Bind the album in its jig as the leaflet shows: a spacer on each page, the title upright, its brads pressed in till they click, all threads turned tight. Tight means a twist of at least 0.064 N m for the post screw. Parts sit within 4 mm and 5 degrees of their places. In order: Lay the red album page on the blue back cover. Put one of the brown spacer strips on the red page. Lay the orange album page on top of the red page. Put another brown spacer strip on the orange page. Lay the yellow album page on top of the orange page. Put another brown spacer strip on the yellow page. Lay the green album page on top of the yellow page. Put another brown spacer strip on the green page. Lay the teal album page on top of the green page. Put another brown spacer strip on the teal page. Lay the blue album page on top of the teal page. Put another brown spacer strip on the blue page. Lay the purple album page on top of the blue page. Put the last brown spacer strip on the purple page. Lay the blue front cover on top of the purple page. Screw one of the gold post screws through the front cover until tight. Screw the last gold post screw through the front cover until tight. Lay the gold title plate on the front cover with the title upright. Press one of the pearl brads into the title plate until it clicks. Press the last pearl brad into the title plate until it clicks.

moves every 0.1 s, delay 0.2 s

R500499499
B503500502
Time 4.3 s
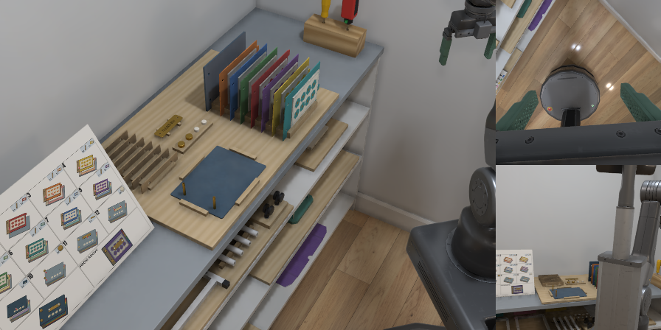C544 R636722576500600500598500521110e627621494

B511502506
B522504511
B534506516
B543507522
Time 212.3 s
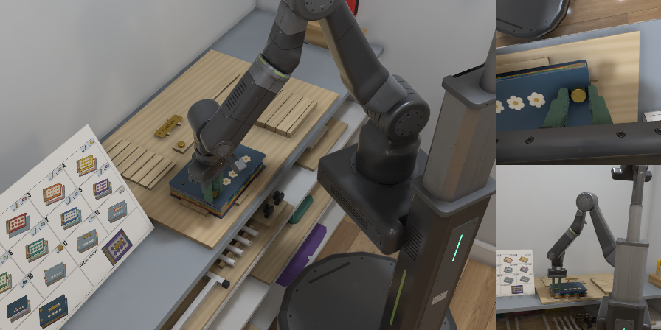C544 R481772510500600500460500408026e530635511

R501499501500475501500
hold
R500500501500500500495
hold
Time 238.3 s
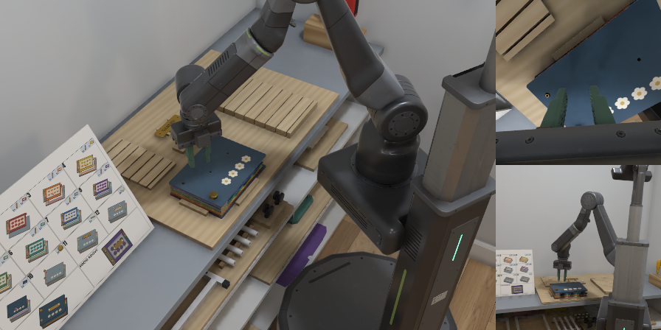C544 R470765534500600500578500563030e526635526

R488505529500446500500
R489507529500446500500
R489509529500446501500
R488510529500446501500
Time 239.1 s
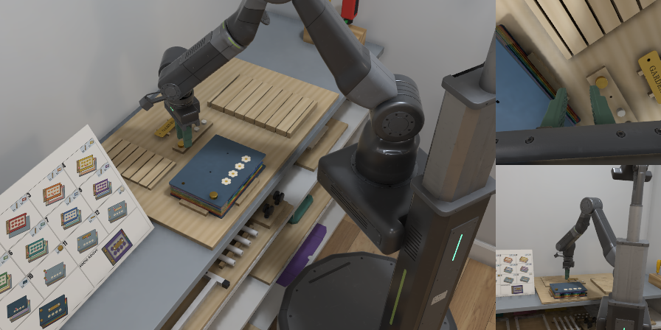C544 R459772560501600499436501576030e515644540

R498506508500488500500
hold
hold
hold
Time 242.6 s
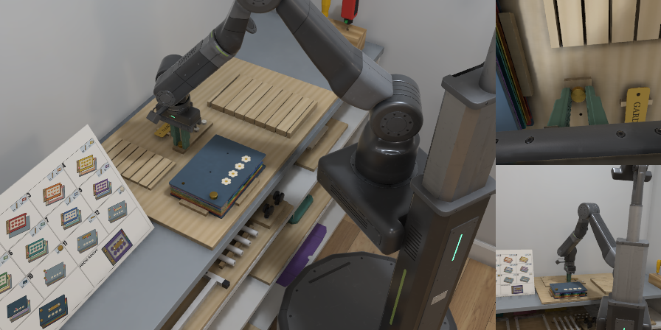C544 R457781565500600500415500552019e509649543

R503470487500470500500
R504472479500460500500
R504479473500455500500
R504487468500453500500
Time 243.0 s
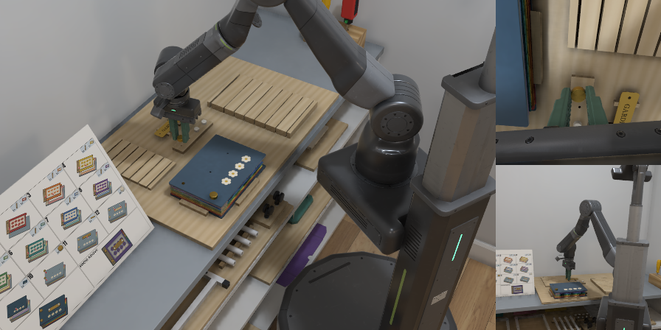C544 R457771561500600500402500522019e516642539

R505493465500452500500
R506496463499451500500
R505496463499451500500
R505497463499452500500
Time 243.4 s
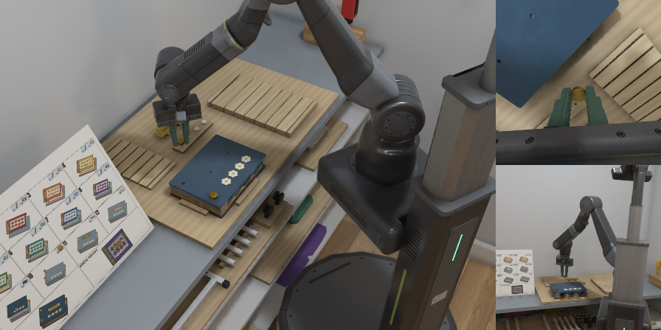C544 R459766547500600501412501452019e520639531

R506498463500453500500
R505499465500456500500
R505500468499461500500
R504502476499473500500
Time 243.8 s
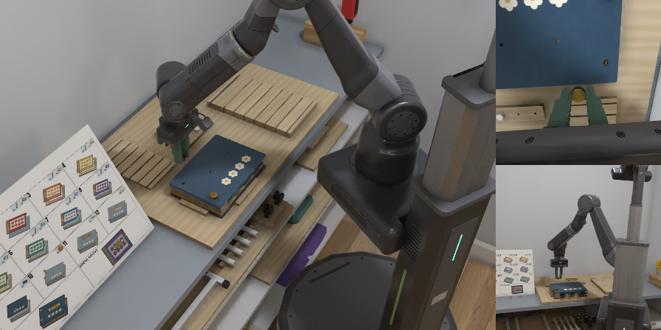C544 R461765531500600501465501406019e523638523

R503503484499485500500
R502502492500494500500
hold
hold
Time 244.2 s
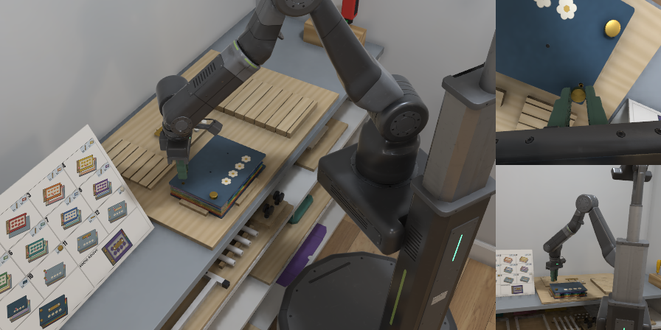C544 R462766521500600500500500400019e523638519

hold
hold
R499505501
R498511502
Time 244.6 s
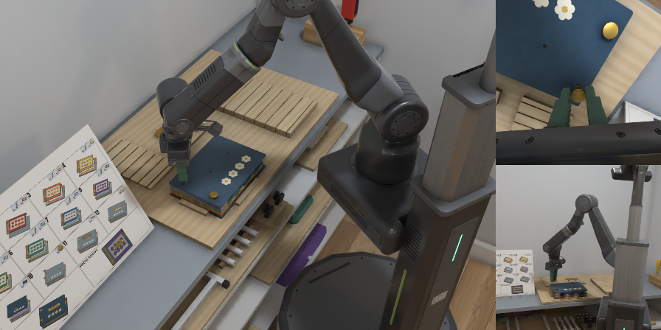C544 R462766521500600500500500400019e523638519

R498512502
R499510501
R501506500
R501504500
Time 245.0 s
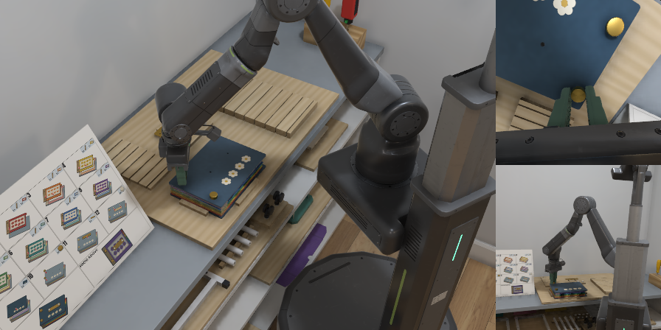C544 R461771522500600500500500400019e520641518

hold
hold
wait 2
R501500501500525500500
R501500501500550501500
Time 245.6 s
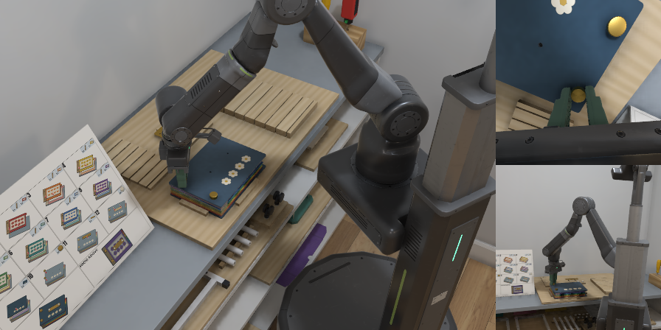C544 R461772522500600500500500400019e519641518

R501500501500559501500
R501500500500559500500
R501500500500559500500
R501500500500560500500
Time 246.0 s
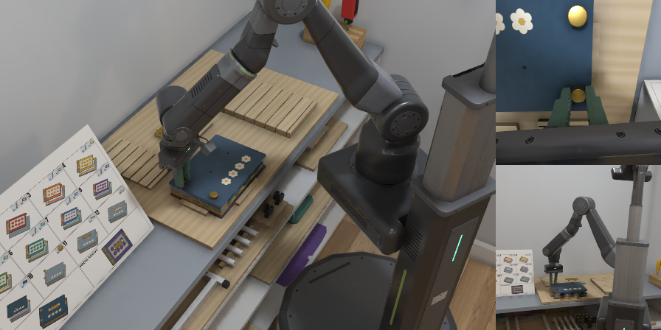C544 R461772522500600500436500423019e519641518

R501500500500560500500
R501500500500560500500
R500500500500559500500
R500500500500559500500
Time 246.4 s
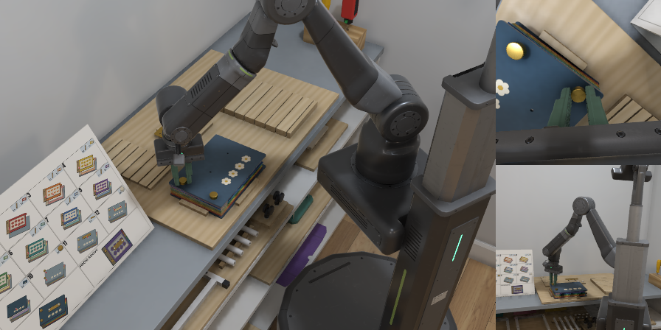C544 R461772522500600500400500502019e519641518

R500500500500560501500
R500500500500560501500
R500500500500560500500
R500500501500560500500
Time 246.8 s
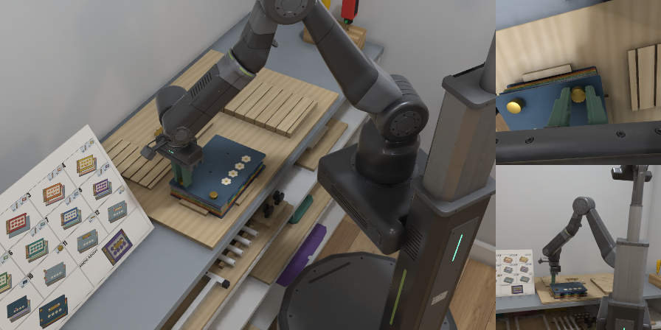C544 R461772522500600500439500580019e519641518

R500500501500560501500
R500500501500559501500
R500500501500559500500
R500500501500560500500
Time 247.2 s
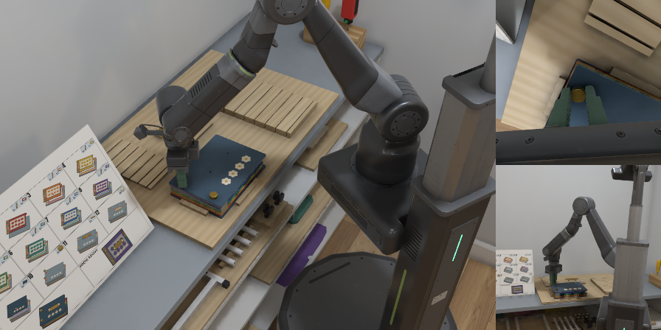C544 R461772522500600500524500597019e519641518

R500500501500560500500
R500500501501560500500
R500500501501560500500
R500500501501559500500
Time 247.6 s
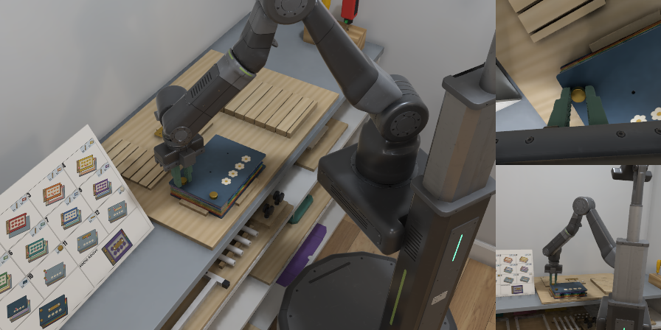C544 R461772521500600499591500542019e519641518

R500500501500559501500
R500500501500560501500
R501500501500560500500
R501500501501556500500
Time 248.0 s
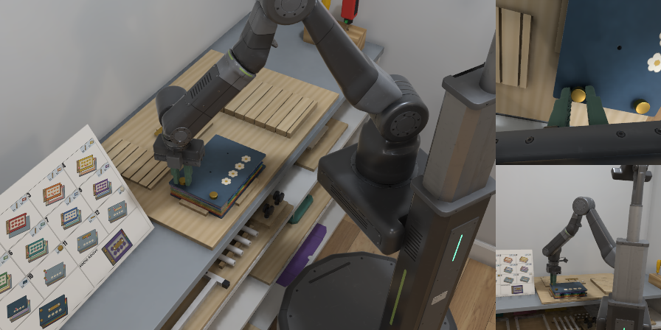C544 R461772521500600500589500455019e519641518

R501500501501535500500
R501500501500512500500
hold
hold
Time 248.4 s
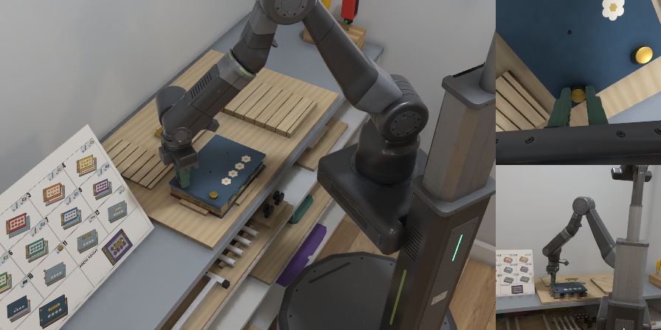C544 R461772522500600500544500410019e519641518

R501500501500500500510
R501500501500500500507
hold
hold
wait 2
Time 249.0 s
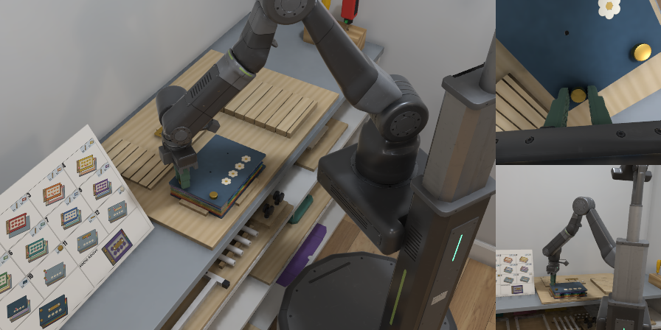C544 R461772522500600500544500410026e519641518

R500499500500498500500
R500499500500480501500
R501499500500457501500
R501499500500444500500
R501500500500440500500
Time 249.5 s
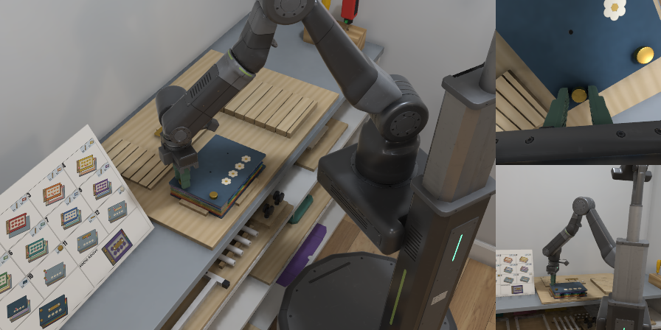C544 R461772522500600500562500422026e519641518

R501500500500440500500
R501499501500440500500
R501499501500440500500
R501500500500440500500
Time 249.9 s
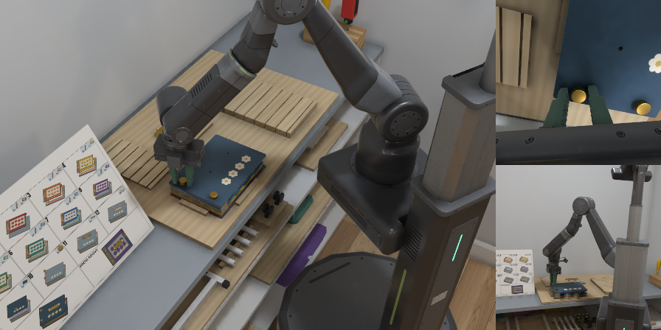C544 R461772522500600500600500499026e519641518

R501500500500441500500
R501499500500441500500
R501499501500440500500
R501499501500440500500
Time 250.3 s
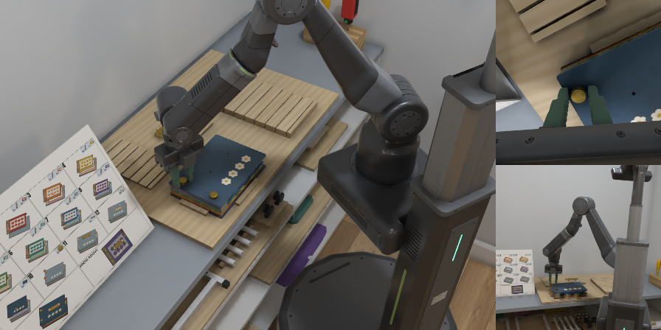C544 R461772522500600500564500577026e519641518

R501500500500440500500
R501499500500440500500
R501499500500441500500
R501499501500441500500
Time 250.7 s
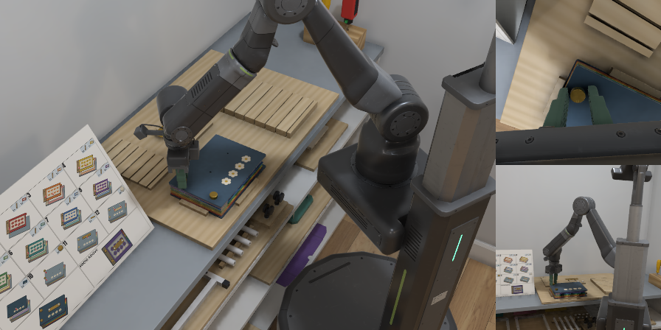C544 R461772522500600500490500599026e519641518

R501500501500440500500
R501500500500440500500
R501499500500440500500
R501499500500440500500
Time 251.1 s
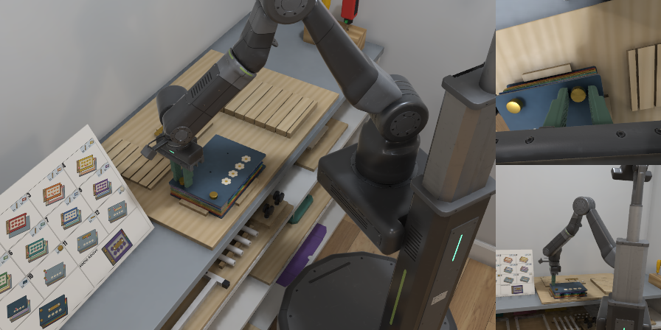C544 R461772522500600500416500554026e519641518

R501499500500440501500
R501500500500441501500
R501499501500441500500
R501499501500440500500
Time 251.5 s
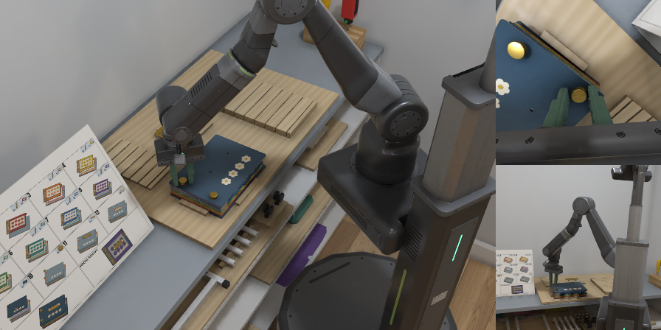C544 R462772522500600500409500458026e519641518

R500499501500440500500
R501500500500442500495
R501500500500460500500
R501499500500484500500
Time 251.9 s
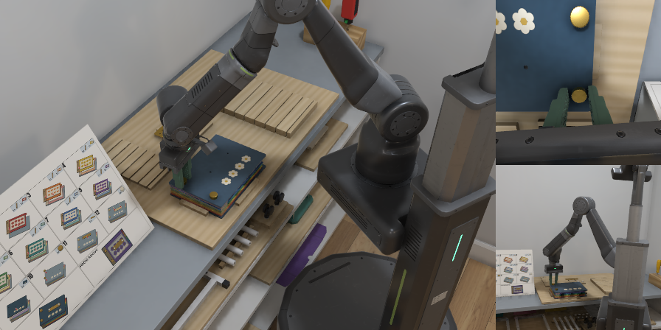C544 R461772522500600500476500403026e519641518

hold
R501499500500500500495
hold
R501500501500500500495
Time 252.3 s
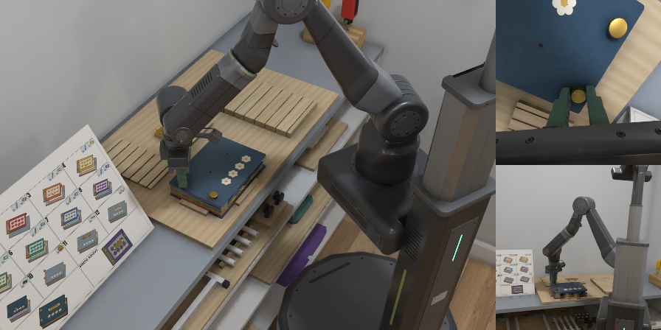C544 R462772522500600500501500400019e519641518

hold
R501500501500500500495
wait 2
R501500501500525500500
R501500501500550500500
R501500501500559500500
R501500501500560500500
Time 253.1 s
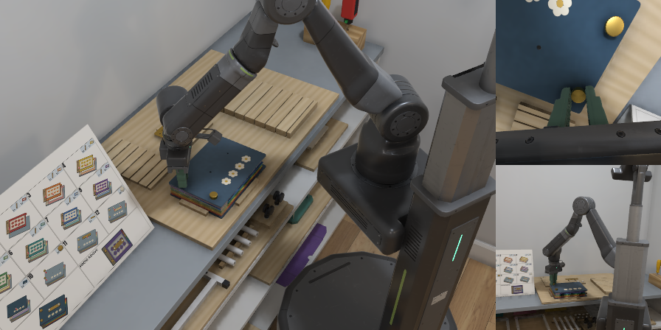C544 R462772522500600500476500403019e519641518

R501500501500560500500
R501500501500560500500
R501500501500560500500
R501500501501560500500
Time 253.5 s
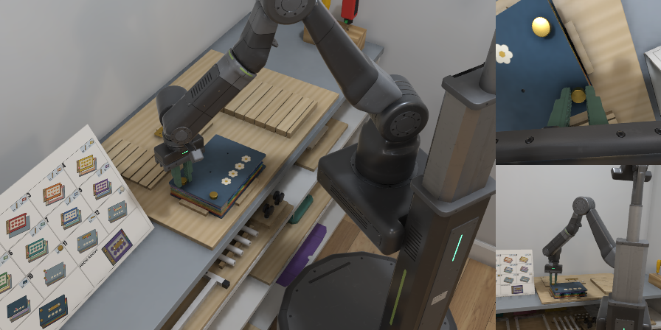C544 R461772521500600500409500458019e519641518

R501500501501560500500
R501500501500560500500
R502500501500560500500
R502500501500560500500
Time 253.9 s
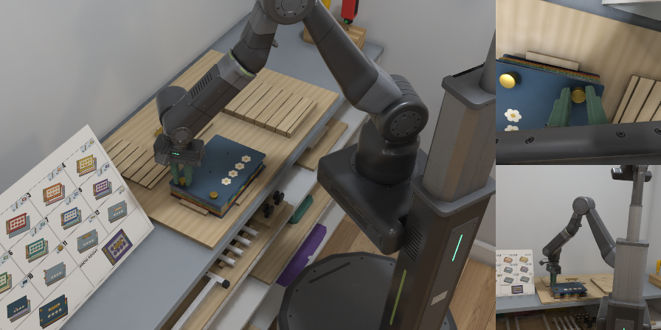C544 R461772521500600500410500544019e519641518

R502500501500560500500
R502500501500560500500
R502500501500560499500
R502500501500560499500
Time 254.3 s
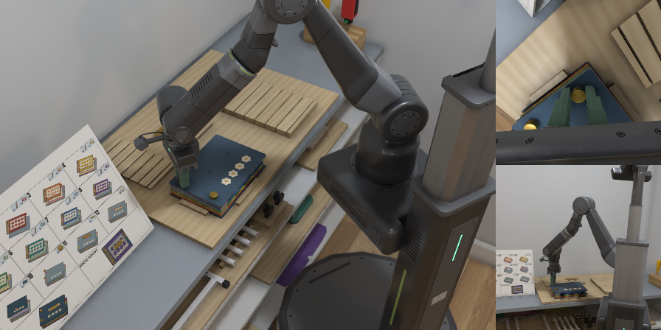C544 R461772522499600500479500598019e519641518

R502500501500560500500
R502500500500560500500
R502500500500560500500
R502500500500560500500
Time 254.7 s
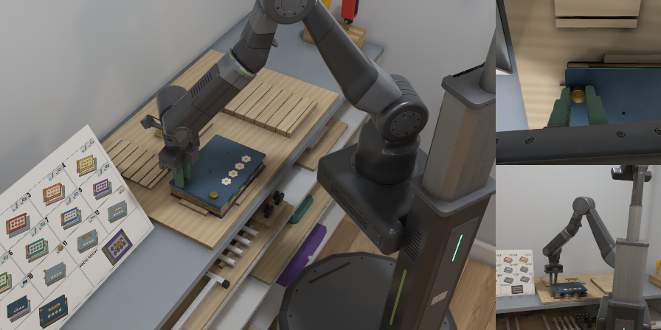C544 R461772522499600500563500577019e519641518

R502500500500560500500
R502500500500560500500
R501500500500560500500
R501500500500560500500
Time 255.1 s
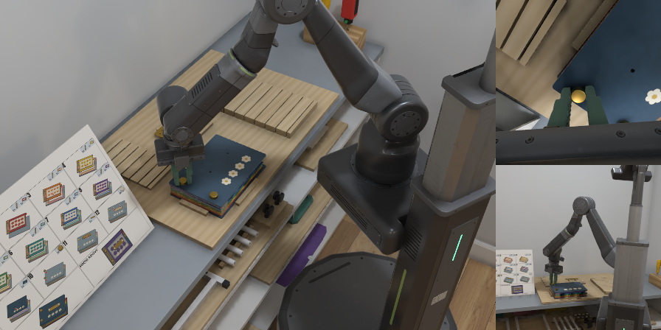C544 R461772522500600500600500499019e519641518

R501500500500560500500
R501500500500556500500
R501500500500535500500
hold
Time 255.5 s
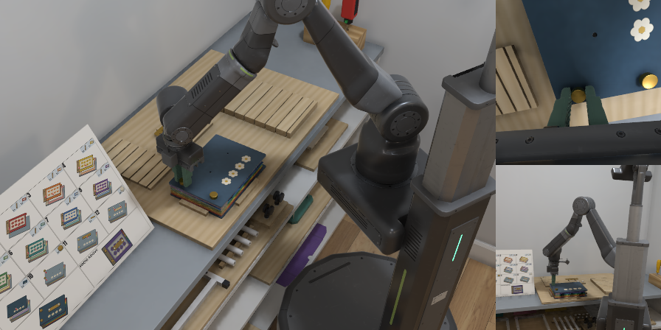C544 R462772522500600500562500421019e519641518

hold
hold
R501500500500500500510
R501500500500500500507
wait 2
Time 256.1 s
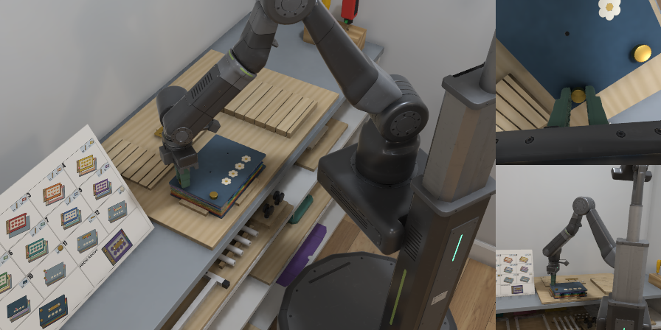C544 R462772522500600500544500410019e519641518

hold
hold
R500499501500487500500
R500499501500463500500
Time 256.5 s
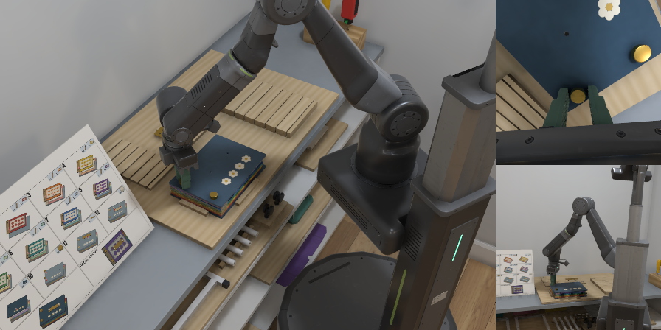C544 R462772522500600500544500410026e519641518

R501500500499446500500
R501500500499441500500
R501499501500441500500
R501499501500440500500
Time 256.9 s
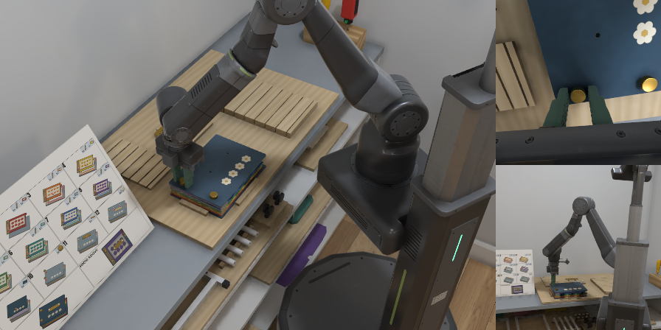C544 R461772522500600500592500460026e519641518

R501499500500440500500
R501500500499440500500
R501500500499440500500
R500499501500441500500
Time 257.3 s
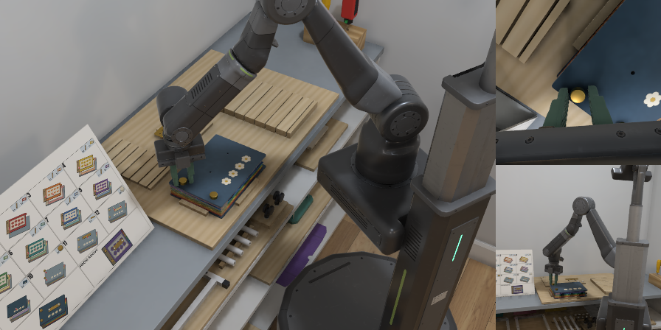C544 R462772522500600500589500547026e519641518

R501499500500441500500
R501499500500440500500
R501500500500440500500
R501500500500440500500
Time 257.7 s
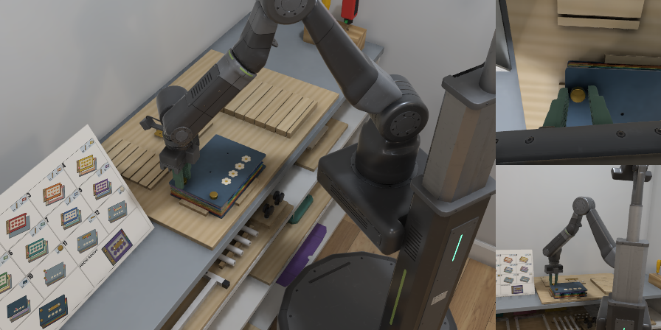C544 R462772522500600500519500598026e519641518

R501499500500440500500
R501499501500440500500
R501499501500441500500
R500500501500441500500
